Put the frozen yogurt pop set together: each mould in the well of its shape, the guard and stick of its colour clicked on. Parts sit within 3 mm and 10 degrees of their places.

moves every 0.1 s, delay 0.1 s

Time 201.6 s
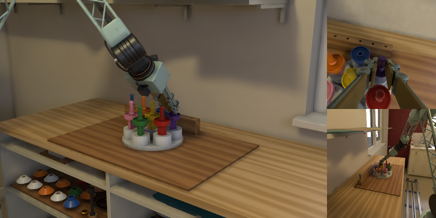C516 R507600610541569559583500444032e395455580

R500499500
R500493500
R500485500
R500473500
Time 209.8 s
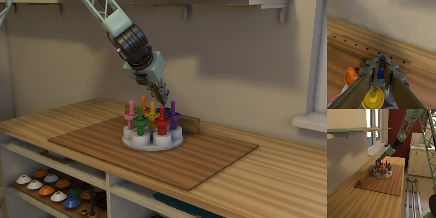C516 R499597627529570565591500459013e393453587

R500515499
R500511500
R500509500
R500511500
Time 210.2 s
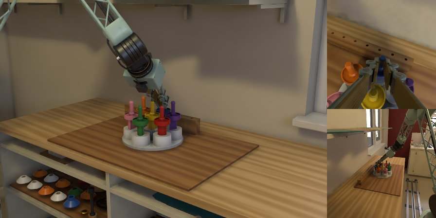C516 R498601627530569566591499459014e396455587

R500511500
R500510501
R500506501
R500502501
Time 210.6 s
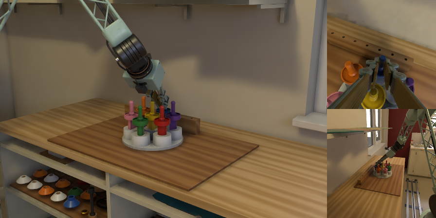C516 R498601627530569566591499459013e396455586

R500498501
R500495500
R500495500
hold
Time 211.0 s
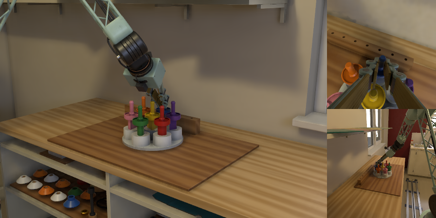C516 R498600627530570565591500459013e394454587

hold
R500502500
R500504500500500500518
hold
R500501499
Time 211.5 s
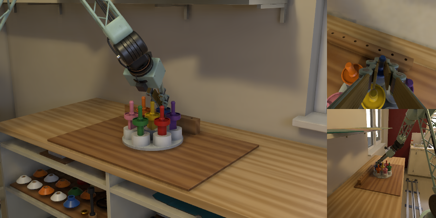C516 R498601627530570565591500459013e395455587

hold
hold
hold
R500499500
R500494500
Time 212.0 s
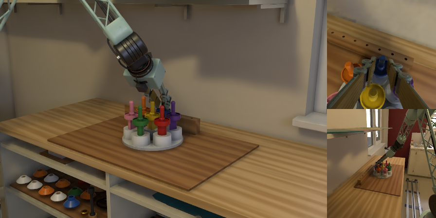C516 R499601627530570565591500459032e395455587

R499488499
R497478493
R494469486500500500540
R489463478500500500540
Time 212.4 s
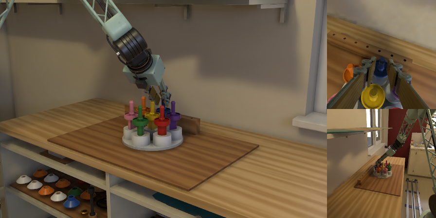C516 R498594625530570565591499459032e389451587

R487463473500500501540
R487465472500499501540
R489468475500499501540
R493476484500499500531
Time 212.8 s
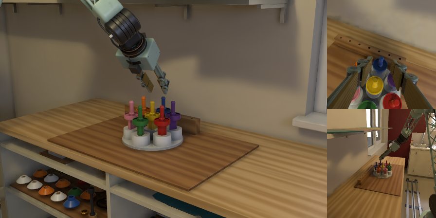C516 R493579614530570564591499459066e378445584

R496484491
R499493497
R500498500501500501500
hold
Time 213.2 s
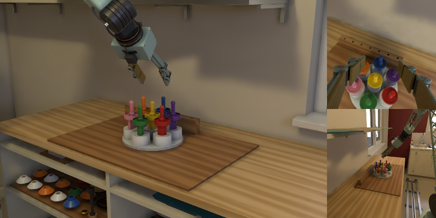C516 R491573611530570564591499459090e375444584

R500500500
hold
hold
hold
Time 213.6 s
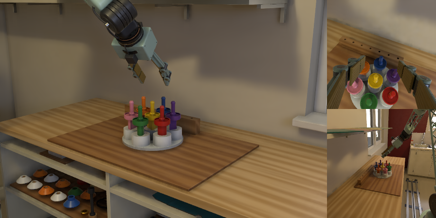C516 R491573611529570565591500459090e375444583

hold
hold
hold
hold
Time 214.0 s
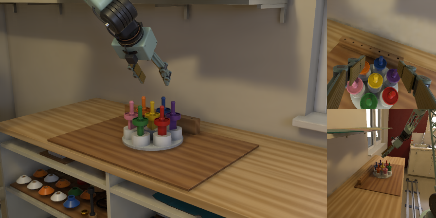C516 R491573611529570565591500459090e375444583

hold
hold
hold
hold
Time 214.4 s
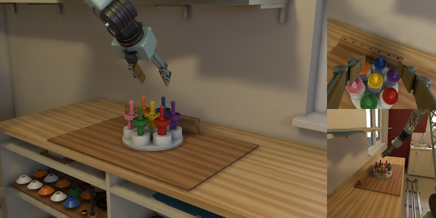C516 R491573611529570565591500459090e375444583

done
